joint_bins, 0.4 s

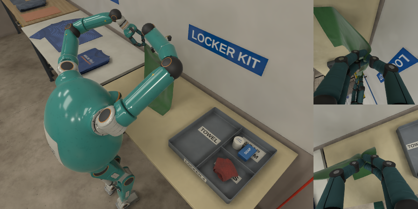R joints 126 44 -83 91 -87 84 2, 526 -14 1182, 48 0 -88, -26 -95 -14, 0, tips 0 -12 145, 12 1 145, -12 2 145. L joints 96 83 -58 104 -74 67 46, 527 208 1185, 46 -43 -78, 88 10 47, 0, tips 0 5 145, 12 -4 146, -12 -2 146. Torso joints 477. Base. Camera -166 -784 1856, 43 55 -72, 76 -64 -3

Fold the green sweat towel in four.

101 110 114 96 100 99 114 1 128 128 128 128 128 128 128 128 128 111 99 109 92 109 100 106 0 128 128 128 128 128 128 128 128 128 128 128 128 128
